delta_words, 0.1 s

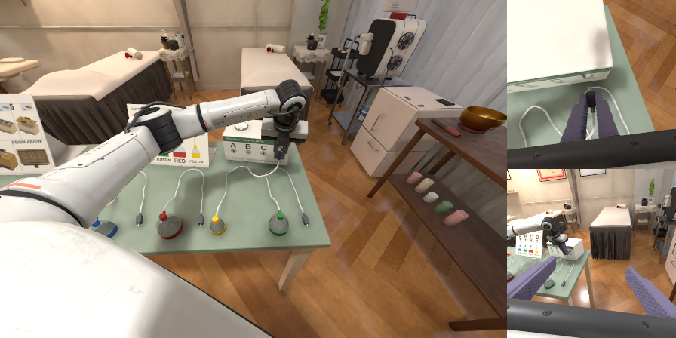R 456 129 1, -29 28 92, 95 23 23, 128. L 95 402 481, 5 94 34, 99 0 -14, 15. Base. Head 26 45. Camera 1284, 0 70 71, 100 0 0

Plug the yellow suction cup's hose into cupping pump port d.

R right 0 L right 1 down 21 away 2 tipaway 0 close 9 E499500
